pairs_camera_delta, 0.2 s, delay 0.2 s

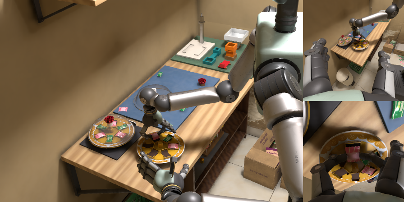R 17 166 1819, 14 80 59, 91 -34 24, 28, tips 0 -24 129, 23 91 138, 0 21 131, -23 91 138. L 39 205 1241, -11 -37 92, 97 16 18, 126, tips 0 76 145, 23 -74 147, 0 -74 147, -23 -74 147. Camera 1230, -8 -82 -57

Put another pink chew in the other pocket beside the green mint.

R: position x=+4 y=+11 z=+9 rotation rx=+0.1 ry=+0.4 rz=+0.2 grip=-15 thumb thumb_x=+0 thumb_y=+2 thumb_z=-1 index index_x=+0 index_y=+0 index_z=-1 middle middle_x=+0 middle_y=-2 middle_z=-1 ring ring_x=+0 ring_y=+0 ring_z=-1 | L: position x=+0 y=+0 z=+0
